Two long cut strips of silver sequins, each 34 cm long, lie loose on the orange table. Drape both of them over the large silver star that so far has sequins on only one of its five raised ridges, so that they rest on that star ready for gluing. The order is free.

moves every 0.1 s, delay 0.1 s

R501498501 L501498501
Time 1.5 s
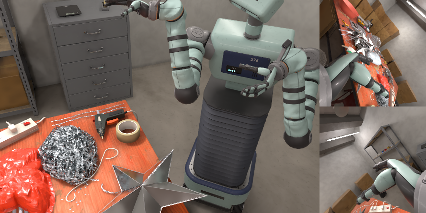C539 R465579475422501437438488577081t513490603i518589604m503590605e530648457 L568613427400496505506468594081t513510603i518411604m503411605e632676430

Rm500499500
Ri498500500m500484499
Ri496500500m500463488
R500499502i496500500m501453468
Ri497500500m502465463
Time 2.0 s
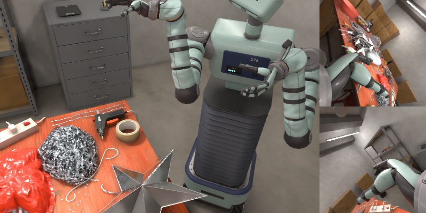C539 R465579475422501437438488577068t513490603i514589604m504552592e530648457 L568613426400496505506468594081t513510603i518411604m503411605e632676430

hold
R501498501
Rm500499494
Rm500500496
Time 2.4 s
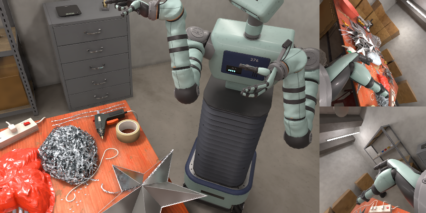C539 R465579475422501437438488577060t513489603i513589604m505536566e530648457 L568613426400496505506468594081t513510603i518411604m503411605e632676430

R500500502t500506501i500495501m500500497
R500503503t500511501i500489501e493509504
R500503503t500512501i500487501e492510504
Rt500512500i500487500
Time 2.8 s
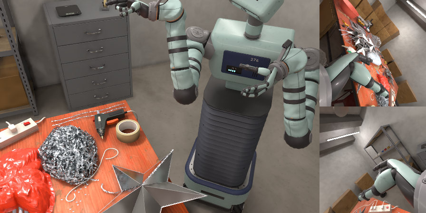C539 R465580475422501437438488577048t513497604i513580605m505536563e528649458 L568613426400496505506468594081t513510603i518411604m503411605e632676430

Rt500512500i500487500
Rt500512500i500488500
Rt500512500i500488500
Rt500510500i500488500
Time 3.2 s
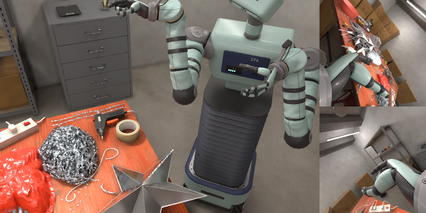C539 R465580476422501437438488577026t513511605i513565605m505536563e528650458 L568613426400496505506468594081t513510603i518411604m503411605e632676430

Rt500508500i500495500
R501497502t500508500i500495500
Rt500503499i500495499m500500499
R501498502t501514496i502482495m500500498
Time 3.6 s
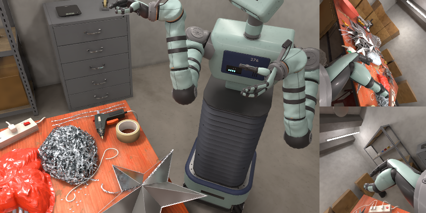C539 R465580476422501437437488577012t513522605i513556605m505536563e528650458 L568613426400496505506468594081t513510603i518411604m503411605e632676430

Rt500502500i500499500m500501500
Rt501509498i501493498m500500499
Rt499496501i498508502m500500501
R499499502500501500500t499497501i499506501
